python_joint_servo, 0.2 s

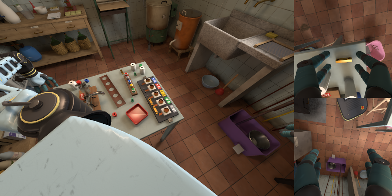R joints 111 77 -90 117 104 -106 -25, 388 -320 255, 0 0 -100, 38 93 0, 112, tips 19 -66 131, 19 66 131, -19 66 131, -19 -66 131. L joints 93 118 -109 56 -83 76 -14, 73 770 45, -1 1 -100, 66 75 0, 61, tips 18 39 131, 19 -39 131, -19 -38 131, -19 39 131. Torso joints 712. Base. Head 35 57. Camera 108 42 549, 45 31 -84, 57 -82 0
right.servo_j([1.945, 1.338, -1.569, 2.044, 1.820, -1.855, -0.443])
right.gripper.move(0.112)
right.move_thumb(0.019, -0.066, 0.131)
right.move_index(0.019, 0.066, 0.131)
right.move_middle(-0.019, 0.066, 0.131)
right.move_ring(-0.019, -0.066, 0.131)
left.servo_j([1.622, 2.057, -1.899, 0.970, -1.445, 1.320, -0.249])
left.gripper.move(0.061)
left.move_thumb(0.018, 0.039, 0.131)
left.move_index(0.019, -0.039, 0.131)
left.move_middle(-0.019, -0.038, 0.131)
left.move_ring(-0.019, 0.039, 0.131)
torso.move(0.712)
base.move(0.000, 0.000, 0.000)
head.move(0.610, 0.995)

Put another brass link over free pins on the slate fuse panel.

left.servo_j([1.613, 2.052, -1.901, 0.960, -1.433, 1.320, -0.135])
left.move_middle(-0.019, -0.039, 0.131)
